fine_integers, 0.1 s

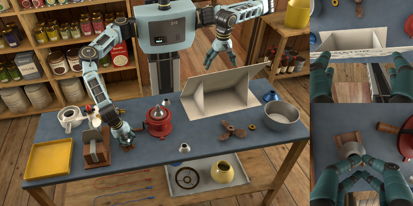R 548 -286 870, -6 23 -97, -21 95 24, 0, tips 18 -8 130, 19 8 131, -19 6 130, -19 -5 131. L 377 204 1121, 0 0 -100, 0 -100 0, 112, tips 19 66 131, 19 -66 131, -19 -66 131, -19 66 131. Base. Camera 1286 -191 1783, -73 5 -68, 14 99 -8
54839,-28629,86981,3347,-30631,-3659,0,1826,-777,13013,1857,816,13065,-1857,632,13021,-1857,-521,13056,37683,20354,112080,31407,9,11,11170,1857,6610,13104,1857,-6615,13101,-1857,-6614,13101,-1857,6612,13102,0,0,0

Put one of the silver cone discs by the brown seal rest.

54852,-28588,86174,3346,-30650,-3617,0,1826,-198,12755,1857,-164,12598,-1857,-284,12584,-1857,437,12606,37677,20382,112076,31408,8,-1,11170,1857,6612,13103,1857,-6615,13101,-1857,-6614,13101,-1857,6616,13100,-13,12,1
